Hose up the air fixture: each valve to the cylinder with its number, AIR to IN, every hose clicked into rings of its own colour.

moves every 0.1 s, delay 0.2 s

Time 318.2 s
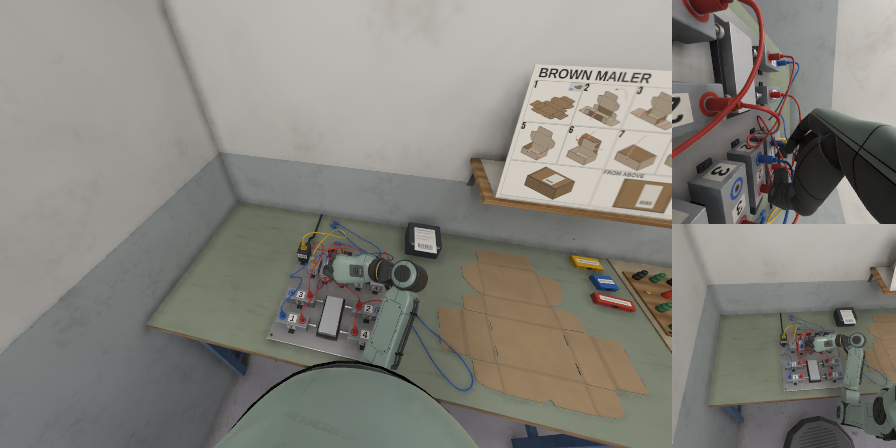C546 R507664365484565574401492485015t523532629i523580631m508553588r486548579e513666263 E507546

R507460483499501501500
R510455491499502503500
R521458493498504506500
R533464491497507509500
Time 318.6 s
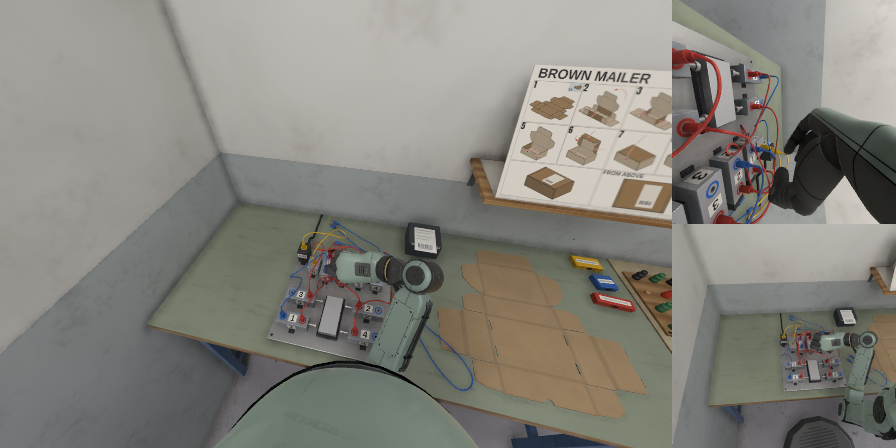C546 R510647357484565574401491487014t523533629i523579631m508553589r486548580e515666265 E507546

R538466491497508510500
R538465492496509510500
R537464494495509510500
R535463497494509510500
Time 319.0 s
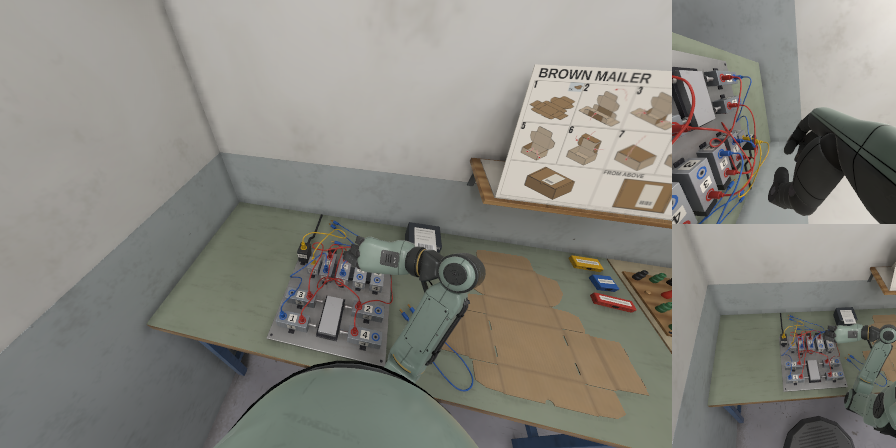C546 R521633353483566574402480496014t523533629i523579631m508553589r486548580e526662272 E507546

R531461504492509509500
R524459513490509508500
R510461525488510507500
R496466535487511505500
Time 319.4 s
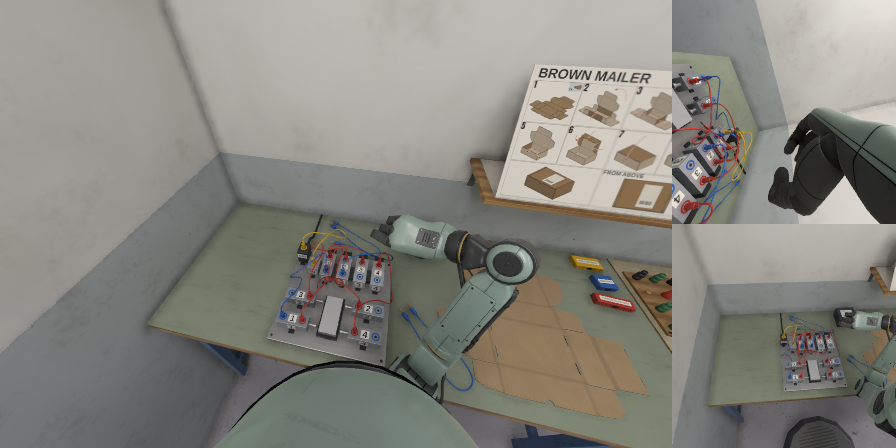C546 R538614353483571568407465514014t523533629i523579631m508553589r486548580e542654280 E507546

R482475541488512503500
R473482543489512502500
R468488542491512501500
R465493540492512501500
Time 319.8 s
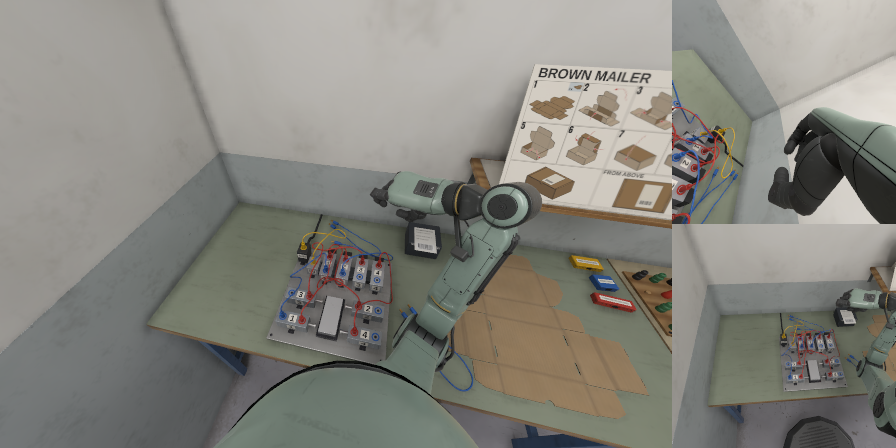C546 R535601368488583555414463536014t523533629i523579631m508553589r486548580e548641297 E507546

R463499538494513502500
R462503535495513502500
R464506529497512502500
R469508523499510502500
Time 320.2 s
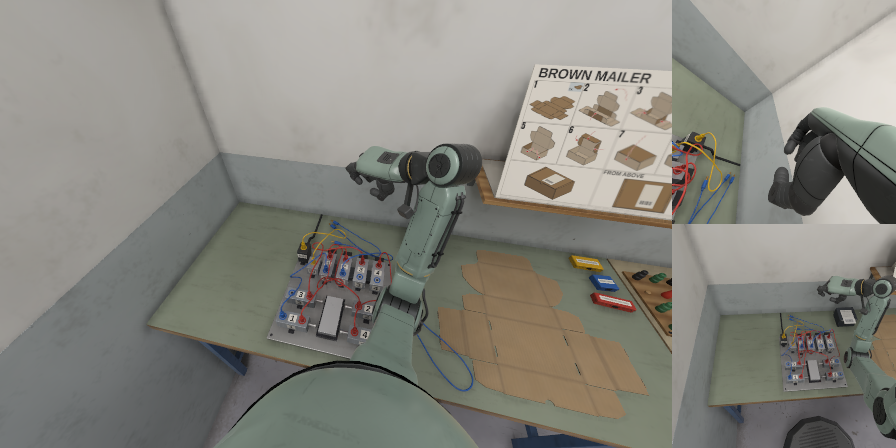C546 R520599385494589545424467556014t523533629i523579631m508553589r486548580e537635312 E507546

R477507516500508501500
R484506511500506500500
R492504506
hold
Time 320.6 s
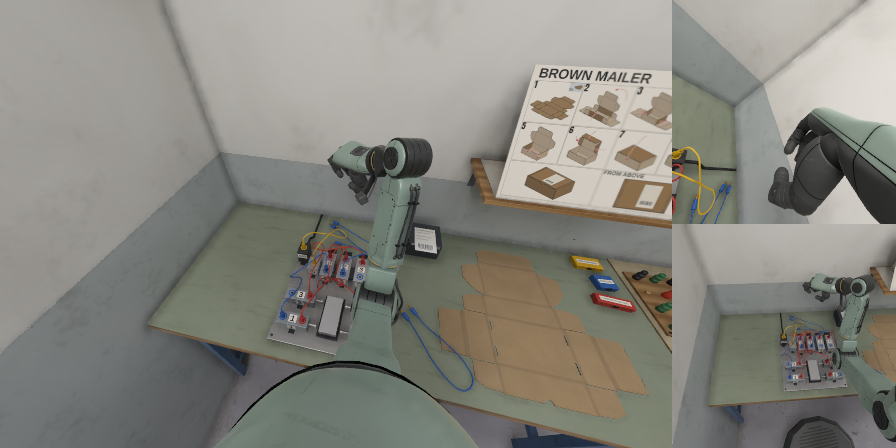C546 R509601393498591542433467567014t523533629i523579631m508553589r486548580e525636316 E507546

R500501500
hold
hold
R500496500e500496499
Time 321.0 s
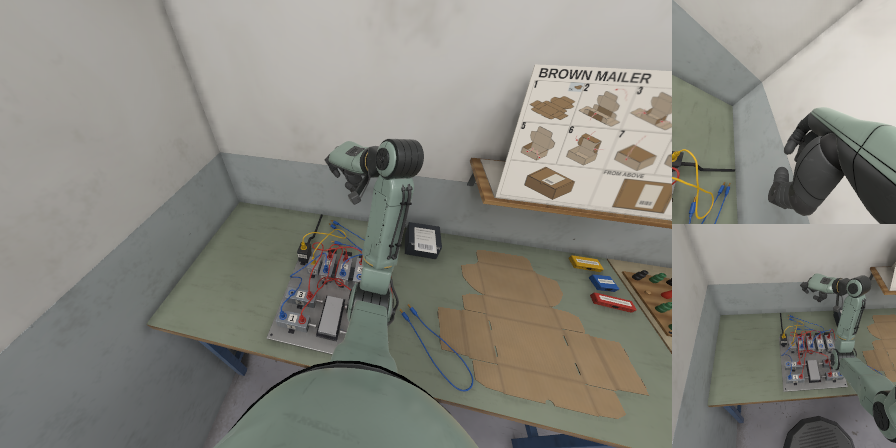C546 R507602395499590543435467568014t523533629i523579631m508553589r486548580e522636316 E507546

R500488500e500488499
R500480499e500481500
R500475499e501477502
R500474500e501476503
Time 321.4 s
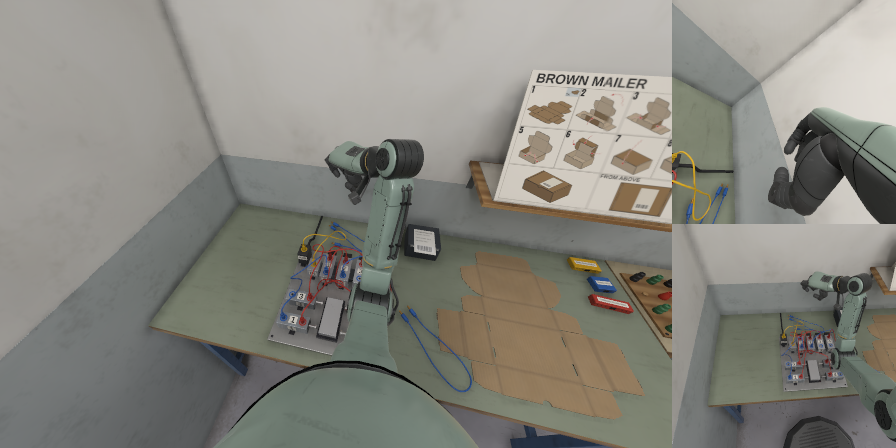C546 R507602395499590543435467568014t523533629i523579631m508553589r486548580e522637316 E507546

R500478500e500478501
R500480500e500480500
R500480500e500481499
R500484500e499483496
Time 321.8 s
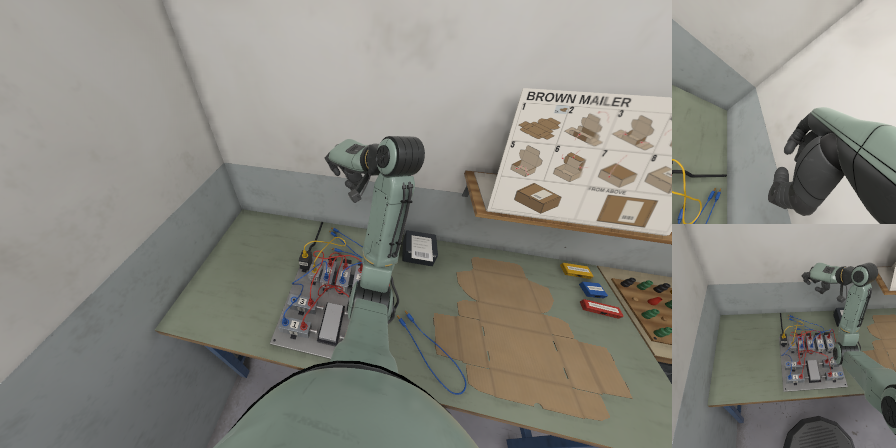C546 R507601395499590543434467568014t523533629i523579631m508553589r486548580e522636317 E507546

R500492500e499491495
Re500499498
R500501500
hold
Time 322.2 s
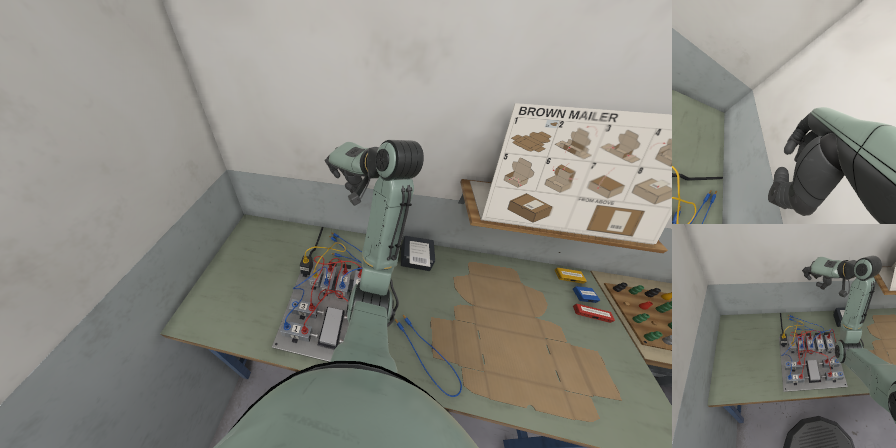C546 R507603395499590543434467568014t523533629i523579631m508553589r486548580e522637316 E507546

hold
R499508501498501501500t500499500i500501500
R499519503496503502500t499495500i499505500
R499529506495504502500
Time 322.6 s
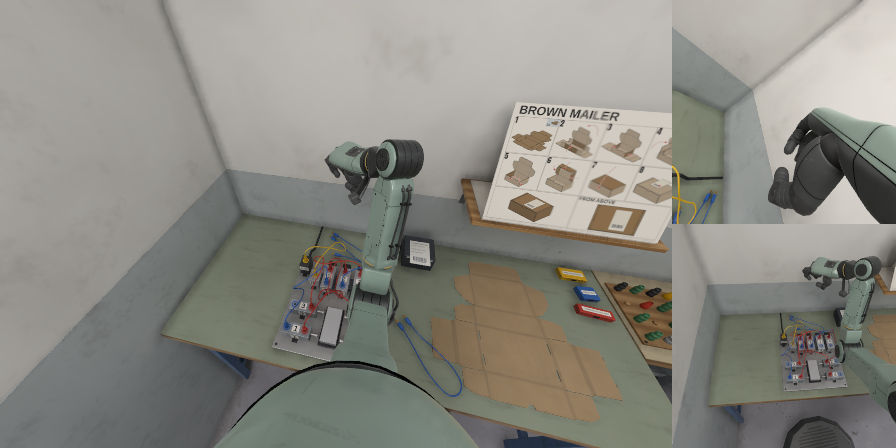C546 R507603395499591542435467568014t523533629i523579631m508553589r486548580e522636316 E507546

R499536507494505502500t500496500
R499543507492506503500
R499545507492507503500
R499546507492507503500
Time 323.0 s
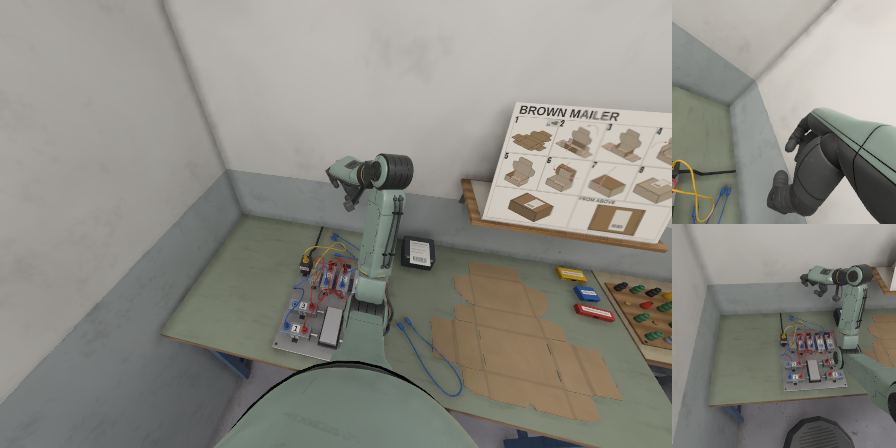C546 R507617397498594534441472575021t522528629i522584631m508553589r486548580e520641312 E507546

R498546507492507502500
R498546507492507502500
R499547507492507502500
R499546507492507502500
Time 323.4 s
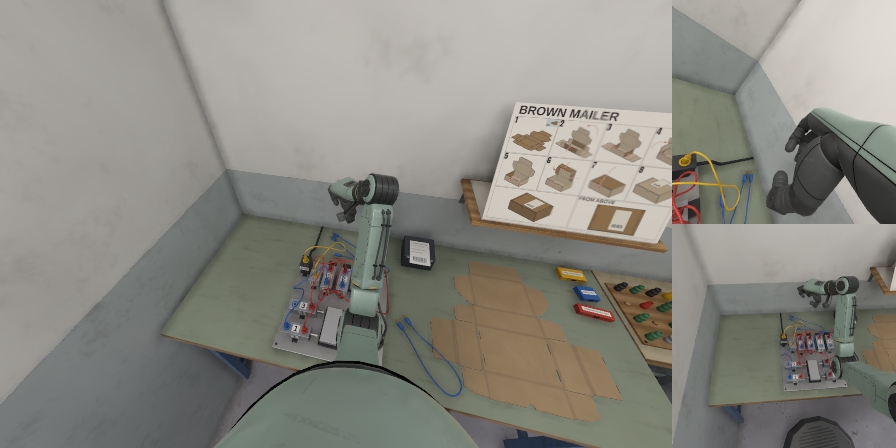C546 R506638400497598521450480585021t522528629i522584631m508553589r486548580e516648305 E507546

R498546506493507502500
R498546506493507502500
R499546505493507502500
R499540505494506502500
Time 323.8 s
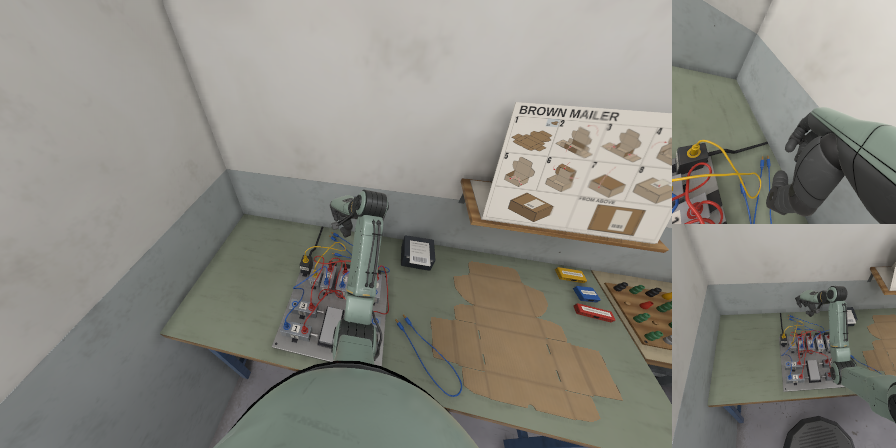C546 R505660402495599509460490591021t522528629i522584631m508553589r486548580e513651300 E507546

R499534504495505501500
R499525502496504501500
R499518501498503500500
R499509501
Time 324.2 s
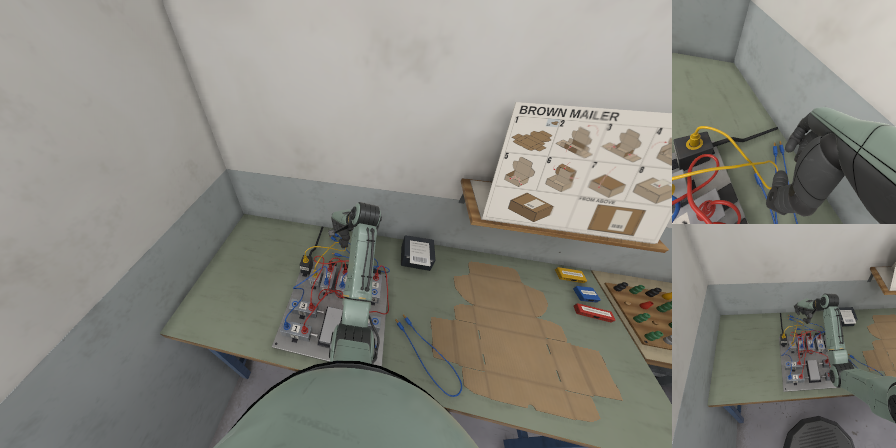C546 R505677404493600499469498595021t522528629i522584631m508553589r486548580e512653298 E507546

R500502500500500500500
hold
hold
R496498508499500502500
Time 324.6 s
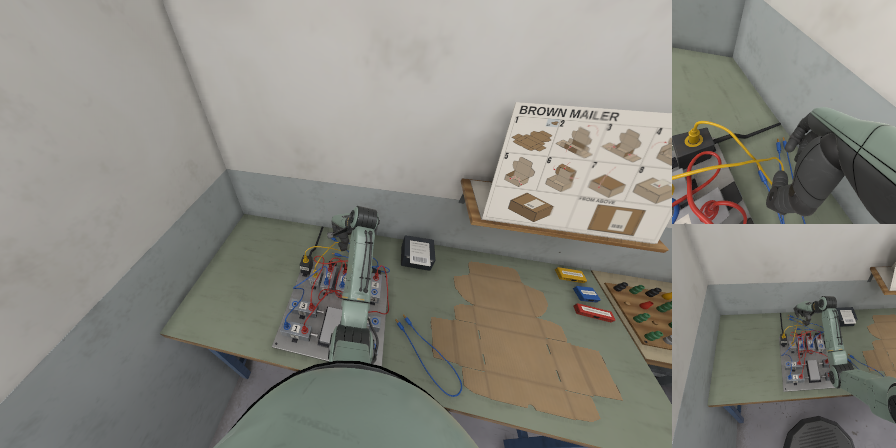C546 R505680404493600498470500595021t522528629i522584631m508553589r486548580e511653298 E507546

R491498517498500505500
R484506523497500508500
R477515524497501511500
R471522522497501512500
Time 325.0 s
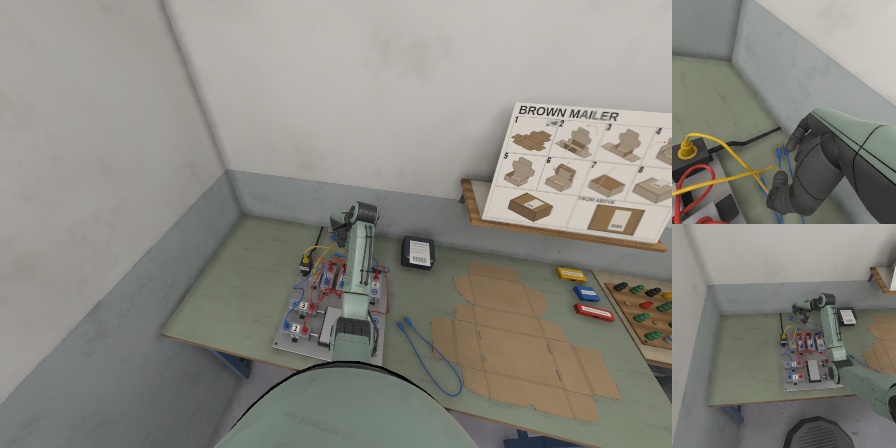C546 R503680408489599496470500595021t522528629i522584631m508553589r486548580e511651302 E507546

R470528520497501512500
R477535514498501510500
R489539506500501506500
R510532492
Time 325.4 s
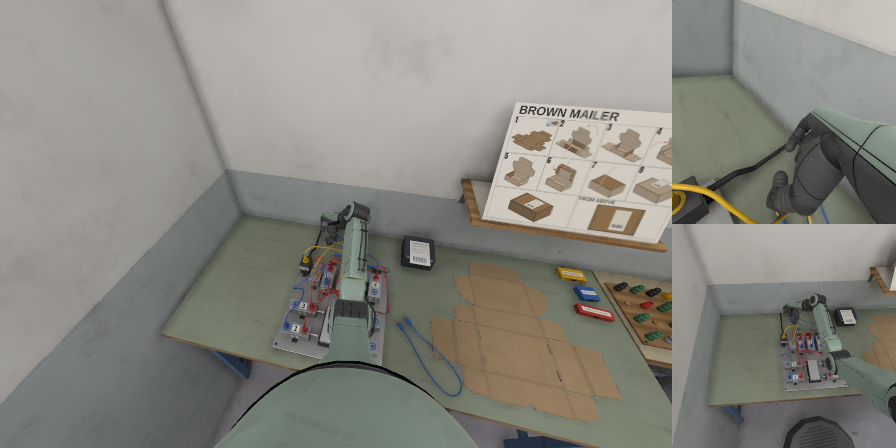C546 R489691418471595490471501596021t522528629i522584631m508553589r486548580e511644310 E507546

R528521480501501501500
R533510476
R529503479
R522501484
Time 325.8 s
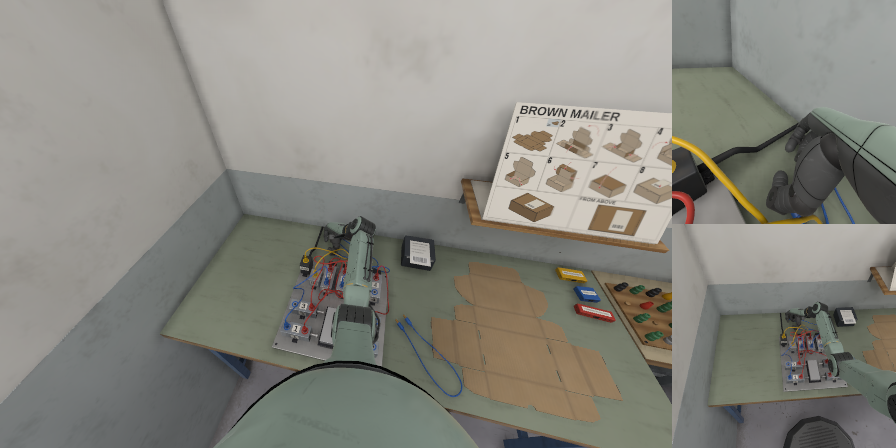C546 R495703413467594490472500596022t522528629i522584631m508553589r486548580e513646307 E507546

R515502489
R508506495
R503511498
R500512499
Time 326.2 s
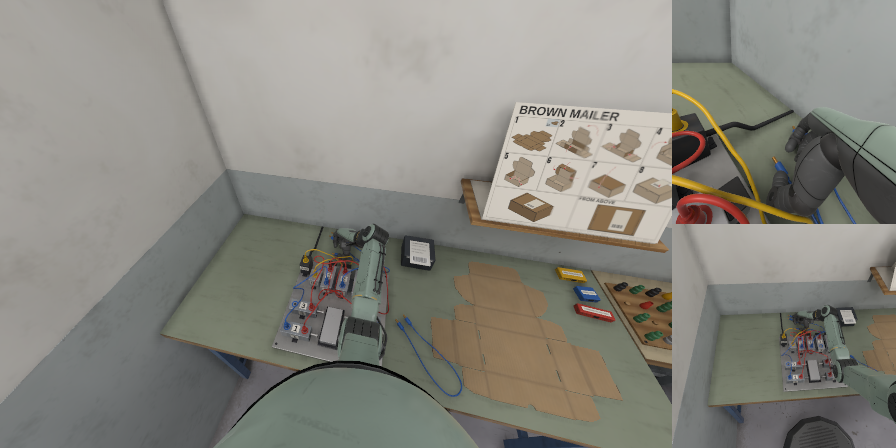C546 R503704407467594491472499596022t522528629i522584631m508553589r486548580e516650301 E507546

R500509500
R500506500
R500504500
hold
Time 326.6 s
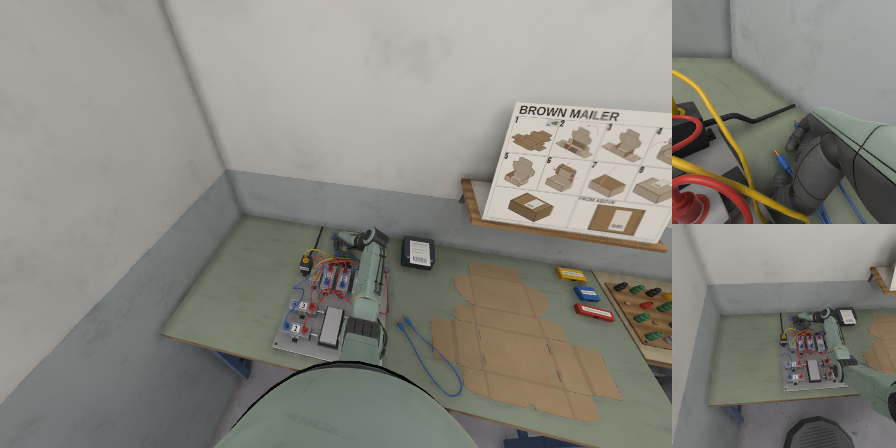C546 R504708407467594491472500596022t522528629i522584631m508553589r486548580e517650301 E507546

hold
Rt500502500i500498500
Rt500505500i501495500
Ri501495500
Ri501495500
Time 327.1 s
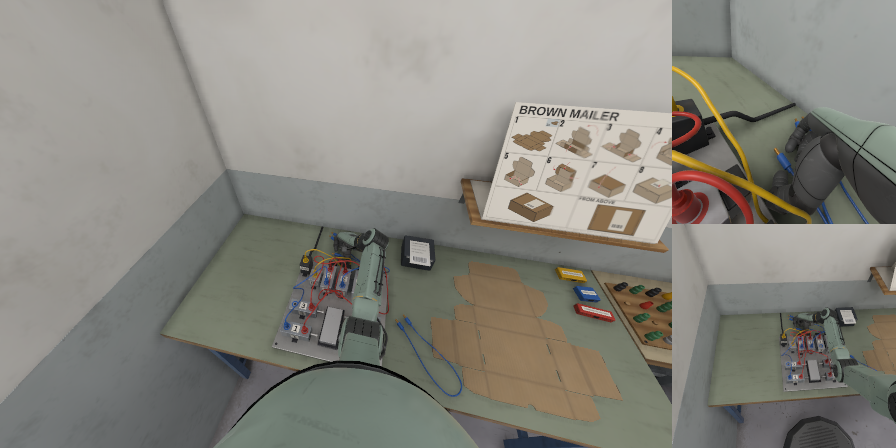C546 R504709407467594491472500596021t522528629i522584631m508553589r486548580e517650301 E507546

Rt500502500i501495500
Ri500495500
Rt500502500i500495500
Rt499503500i500495500
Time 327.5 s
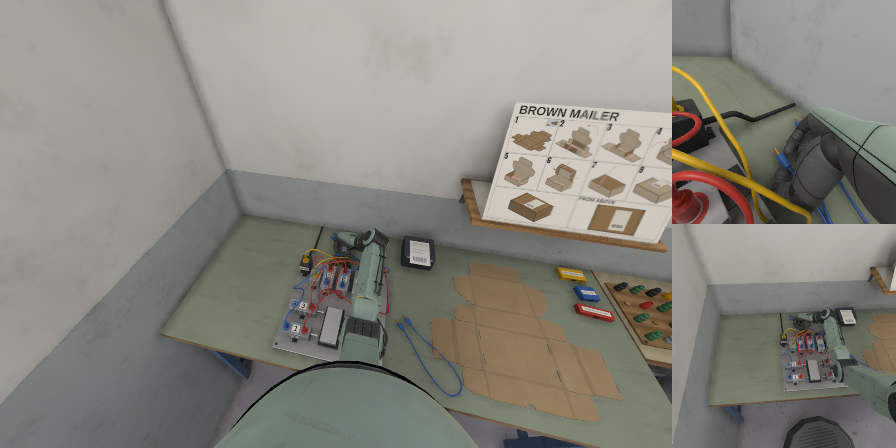C546 R504709407467594491472500596012t523534629i524576631m508553589r486548580e517650301 E507546

Rt500504500i501495500
Rt500504500i501495500
Rt500499500i500499500
Rt501508496i502491495m500500498r500500499
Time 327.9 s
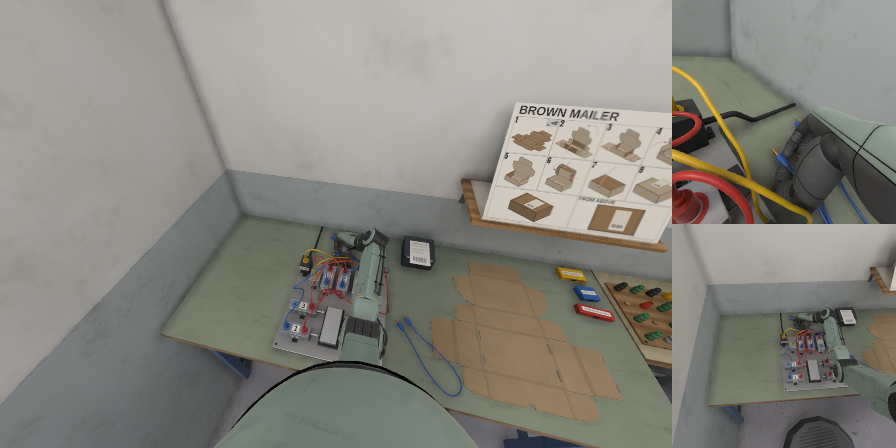C546 R504709407467594491472500596006t522537629i524571631m508553589r486548580e517650301 E507546

Rt502518491i503483489m500500496r500500496
Rt503524487i504479485
Rt503523489i503480487m500500496r500500496
Ri503479486m500500496r500500497
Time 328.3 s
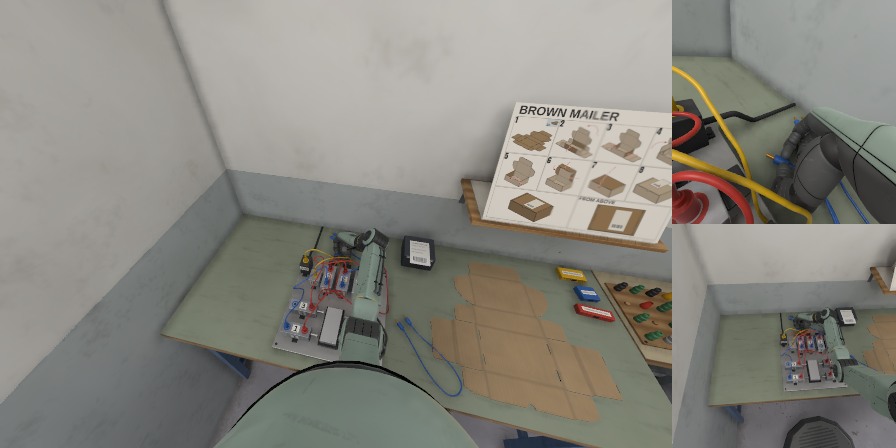C546 R504709407467594491472500596000t522541627i527566629m508553586r486548577e517650301 E507546

Rt503522488i504478485m500500496r500500497
Rt504523487i505477484m500500496r500501497
Ri505476484m500500496r500501497
R500499501
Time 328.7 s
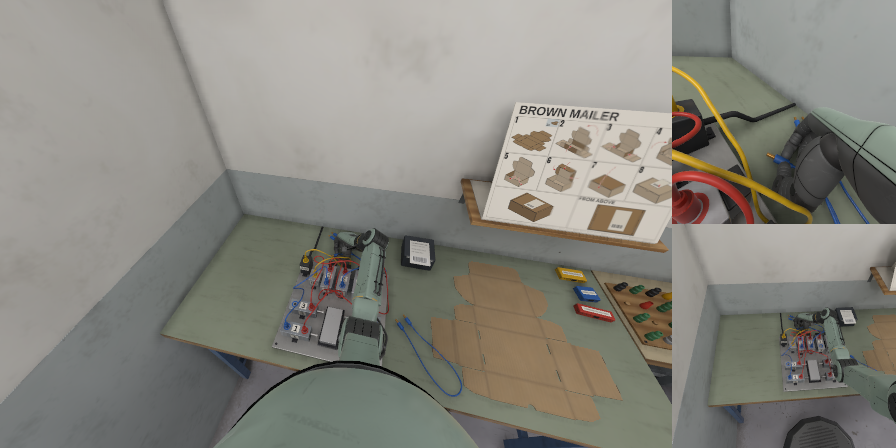C546 R504709407467594491472500596000t522542628i525567631m508553581r486548573e517650301 E507546

R501491504t504524486m500501497r500501497
R502481508
R505470511t504525485i505475482m500501498r500501498
R508463511
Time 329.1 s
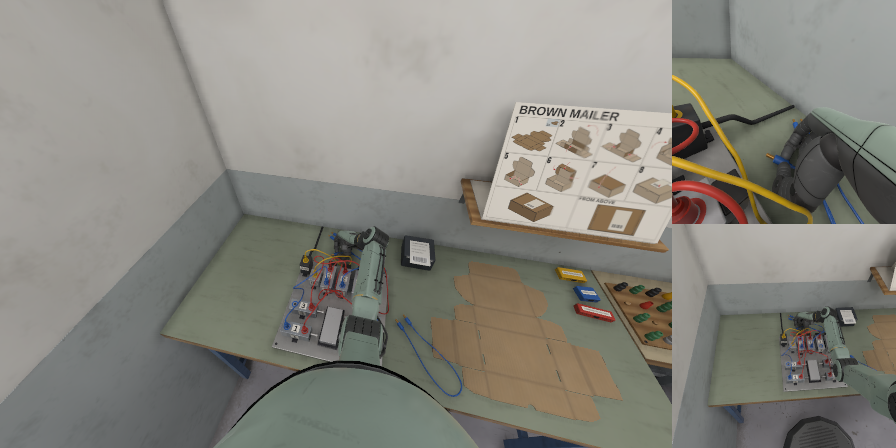C546 R504707408467594491472500596000t522542628i525566631m508553578r486550570e517650302 E507546

R513457509
R516454506500500499500
R516455497500501496500
R514458487499503492500t504526485r500501499
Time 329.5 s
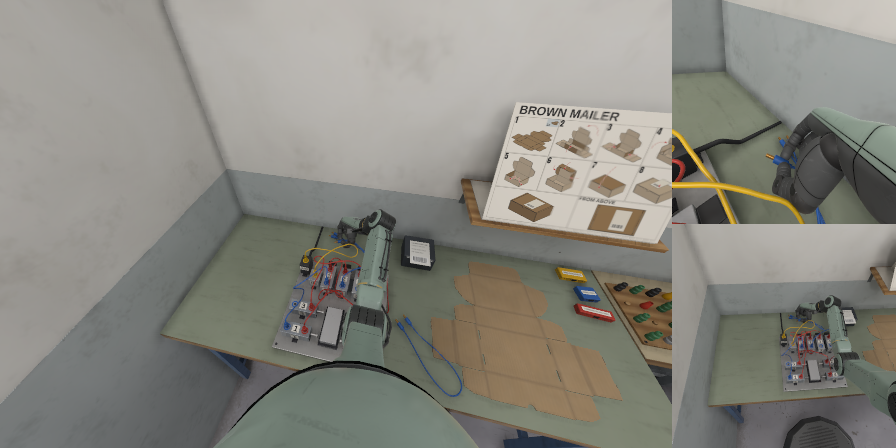C546 R509689412467594491472499596000t522542629i525566632m508554576r486551568e519646306 E507546

R511466479499504489500
R508473474499505487500
R507477471499506485500
R508479467499507484500
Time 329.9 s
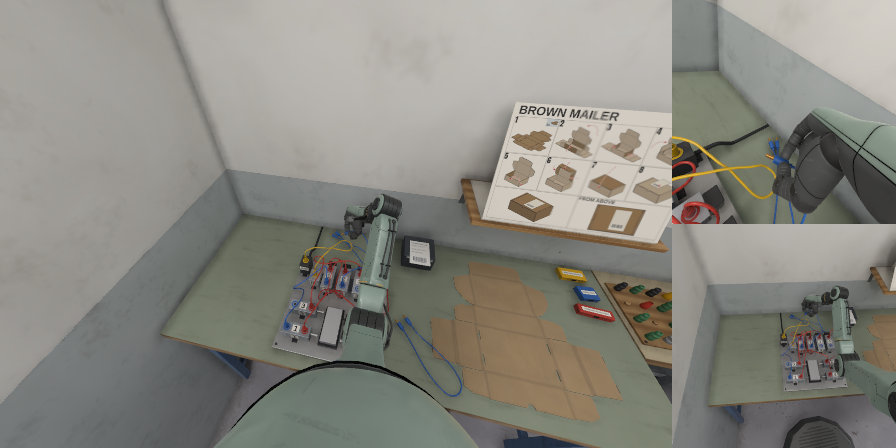C546 R515672406480598493477503597000t522542629i525566632m508554576r486552567e519647305 E507546

R508481462499508482500
R508485457499509480500
R509490453499510480500
R509495451498510480500
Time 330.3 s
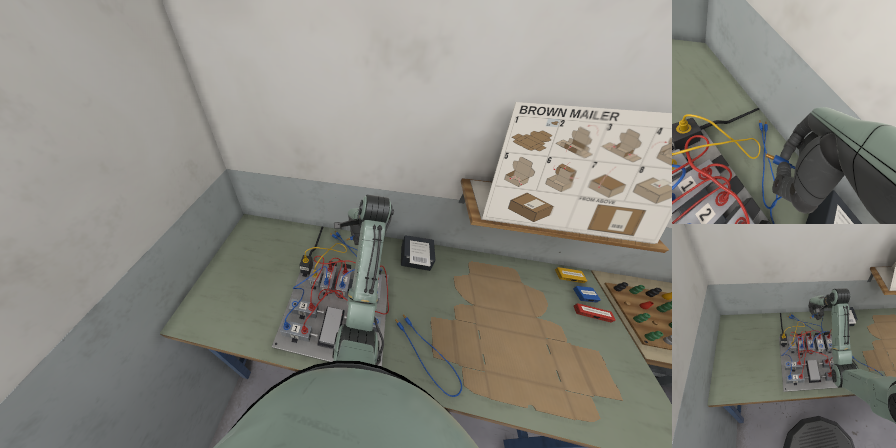C546 R520662391504600494491506599000t522542629i525566632m508554576r486552567e514653297 E507546

R510499451498510479500
R510503452498511479500
R510506452497511480500
R510508452497510481500
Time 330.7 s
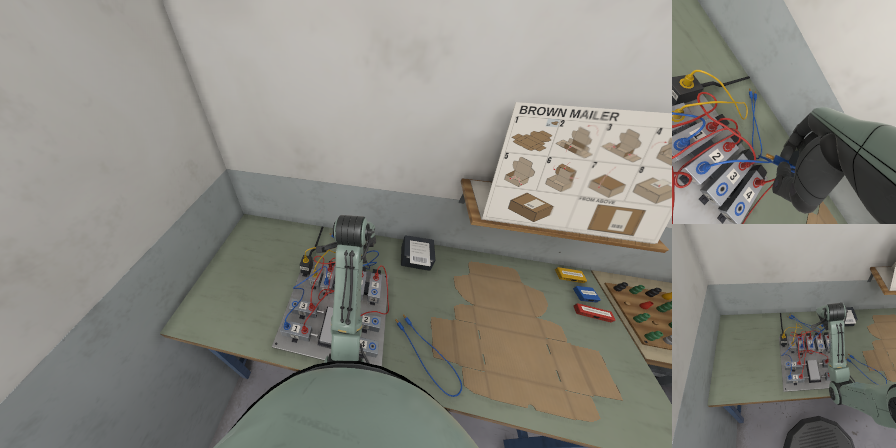C546 R526660369533594491509506599000t522542629i525566632m508554576r486552567e506660284 E507546

R510511453497509481500
R510516454497509482500
R510521456497508483500
R510527459497507484500
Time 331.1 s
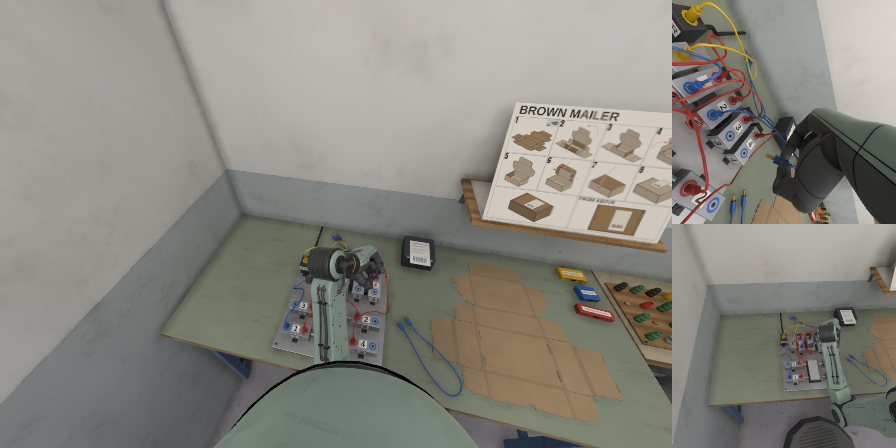C546 R531663348555582482526504597000t522542629i525566632m508554576r486552567e502666264 E507546

R509531465497506486500
R506534479498504491500
R502533492499502496500
R500527498
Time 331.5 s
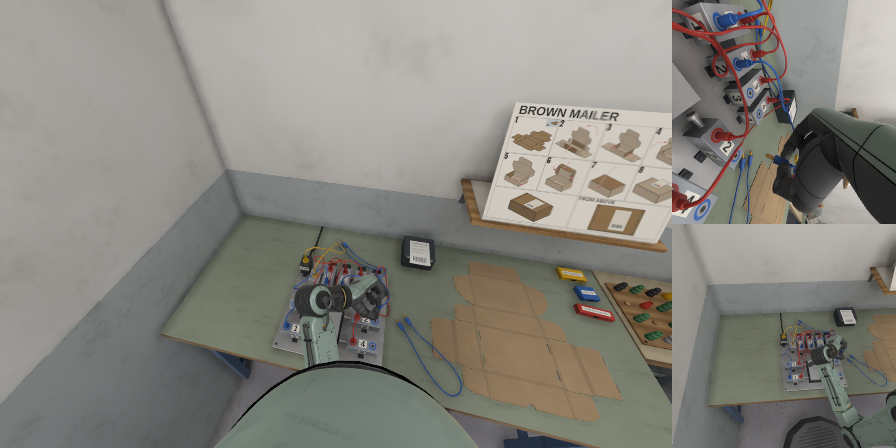C546 R536675331569567474536500593000t522542629i525566632m508554576r486552567e504668242 E507546

R500519499499500500500
R500509499
R500503499
hold
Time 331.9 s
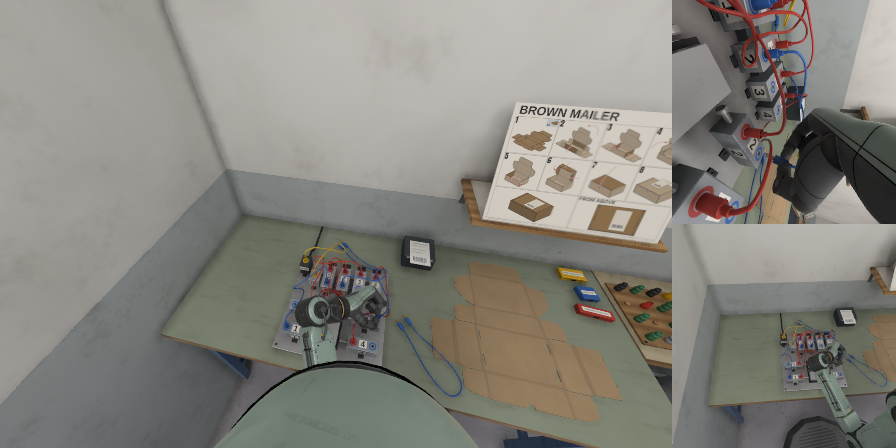C546 R537685330571565472537500593000t522542629i525566632m508554576r486552567e506668236 E507546

hold
hold
hold
hold
R504503501502500500500
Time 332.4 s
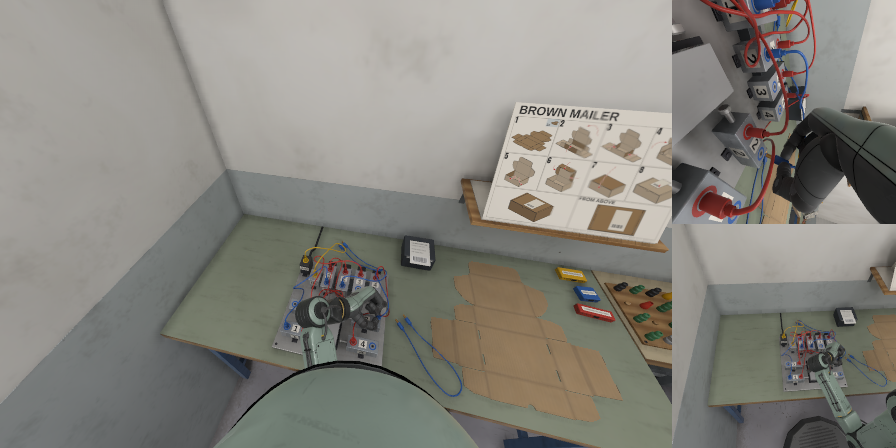C546 R536686330570565472537500593000t522542629i525566632m508554576r486552567e506668236 E507546

R508506501503500499500
R506506500
R502506500
R500505501
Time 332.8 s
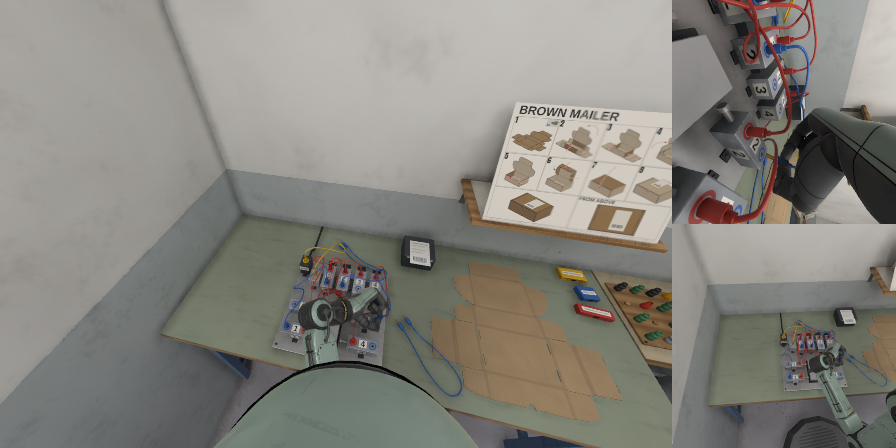C546 R539687330571566473537498593000t522542629i525566632m508554576r486552567e506668234 E507546

R500504501
R501504500
R502504500
R500503500
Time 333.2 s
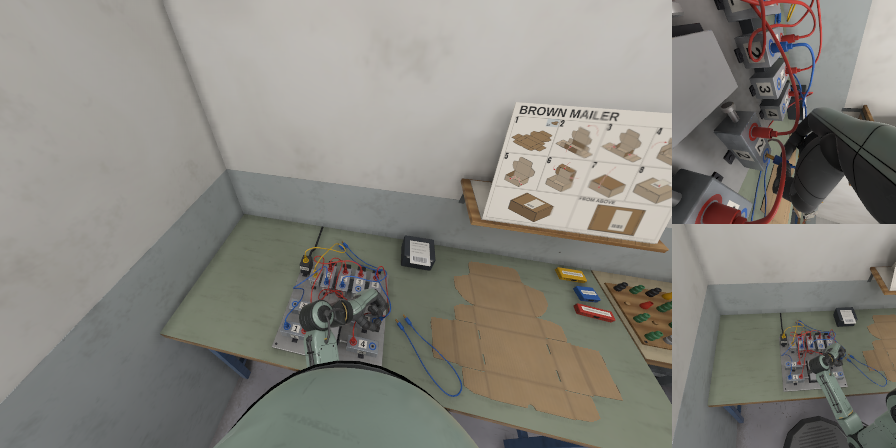C546 R539689330571565474537497593000t522542629i525566632m508554576r486552567e506668234 E507546

R498502501
R496503501
R494503502
R492503503
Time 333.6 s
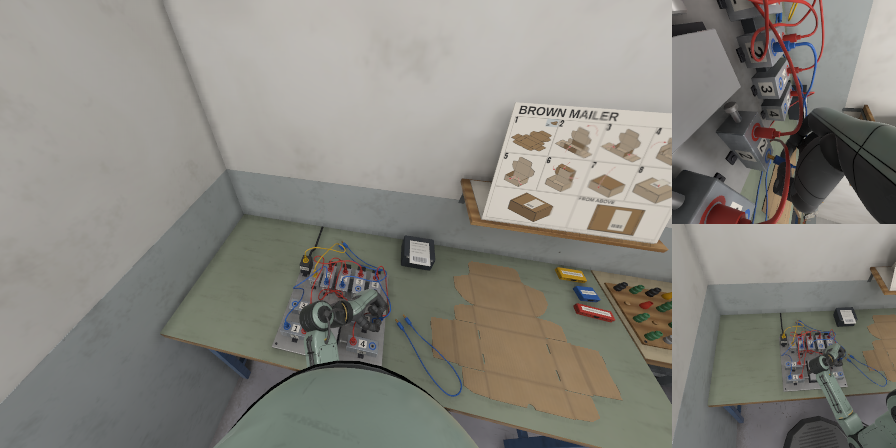C546 R539690330571565474537497593000t521543629i525566632m508554576r486552567e506668234 E507546

R490503503
R491502503
hold
R496501501
